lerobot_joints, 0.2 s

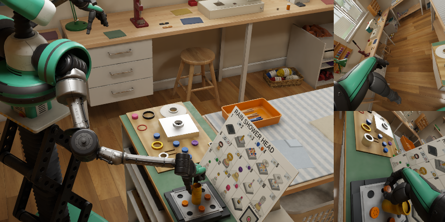R joints -43 38 59 76 91 -69 -82, 149 -670 57, 3 -9 -100, 96 29 0, 17, tips 16 30 124, 24 62 125, 7 63 126, -10 42 57, -22 41 52. L joints 77 36 -53 117 54 -108 62, 453 88 404, 0 0 -100, -100 0 0, 96, tips 15 12 123, 21 -106 124, 4 -106 125, -13 -107 122, -28 -104 102. Torso joints 389. Base. Camera -844 -1313 1189, 66 50 -56, 61 -80 0
{"right_j1.pos": -42.7, "right_j2.pos": 37.7, "right_j3.pos": 58.9, "right_j4.pos": 76.0, "right_j5.pos": 91.4, "right_j6.pos": -68.8, "right_j7.pos": -81.7, "right_grip.pos": 18, "right_thumb_x.pos": 15.8, "right_thumb_y.pos": 30.1, "right_thumb_z.pos": 124.3, "right_index_x.pos": 24.1, "right_index_y.pos": 61.7, "right_index_z.pos": 124.9, "right_middle_x.pos": 6.6, "right_middle_y.pos": 63.3, "right_middle_z.pos": 125.5, "right_ring_x.pos": -9.7, "right_ring_y.pos": 42.1, "right_ring_z.pos": 57.4, "right_little_x.pos": -21.7, "right_little_y.pos": 41.4, "right_little_z.pos": 52.2, "left_j1.pos": 76.6, "left_j2.pos": 35.5, "left_j3.pos": -52.6, "left_j4.pos": 116.9, "left_j5.pos": 54.2, "left_j6.pos": -107.8, "left_j7.pos": 61.7, "left_grip.pos": 100, "left_thumb_x.pos": 15.1, "left_thumb_y.pos": 12.0, "left_thumb_z.pos": 123.1, "left_index_x.pos": 21.1, "left_index_y.pos": -105.7, "left_index_z.pos": 124.2, "left_middle_x.pos": 4.0, "left_middle_y.pos": -106.2, "left_middle_z.pos": 125.3, "left_ring_x.pos": -12.5, "left_ring_y.pos": -106.9, "left_ring_z.pos": 121.6, "left_little_x.pos": -28.1, "left_little_y.pos": -104.4, "left_little_z.pos": 102.2, "t1.pos": 389.5, "forward.pos": 0.0, "left.pos": 0.0, "turn_left.pos": 0.0}

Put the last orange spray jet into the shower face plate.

{"right_j1.pos": -42.5, "right_j2.pos": 38.0, "right_j3.pos": 58.5, "right_j4.pos": 75.5, "right_j5.pos": 91.2, "right_j6.pos": -68.7, "right_j7.pos": -82.1, "right_grip.pos": 3, "right_thumb_x.pos": 16.2, "right_thumb_y.pos": 37.6, "right_thumb_z.pos": 122.4, "right_index_x.pos": 23.5, "right_index_y.pos": 60.3, "right_index_z.pos": 124.9, "right_middle_x.pos": 5.6, "right_middle_y.pos": 57.3, "right_middle_z.pos": 123.5, "right_ring_x.pos": -9.8, "right_ring_y.pos": 42.2, "right_ring_z.pos": 57.1, "right_little_x.pos": -21.5, "right_little_y.pos": 41.5, "right_little_z.pos": 52.2, "left_j1.pos": 76.6, "left_j2.pos": 35.5, "left_j3.pos": -52.6, "left_j4.pos": 116.8, "left_j5.pos": 54.2, "left_j6.pos": -107.9, "left_j7.pos": 61.7, "left_grip.pos": 100, "left_thumb_x.pos": 15.1, "left_thumb_y.pos": 12.0, "left_thumb_z.pos": 123.1, "left_index_x.pos": 21.1, "left_index_y.pos": -105.7, "left_index_z.pos": 124.2, "left_middle_x.pos": 4.0, "left_middle_y.pos": -106.2, "left_middle_z.pos": 125.3, "left_ring_x.pos": -12.5, "left_ring_y.pos": -106.9, "left_ring_z.pos": 121.6, "left_little_x.pos": -28.1, "left_little_y.pos": -104.4, "left_little_z.pos": 102.2, "t1.pos": 389.5, "forward.pos": 0.0, "left.pos": 0.0, "turn_left.pos": 0.0}
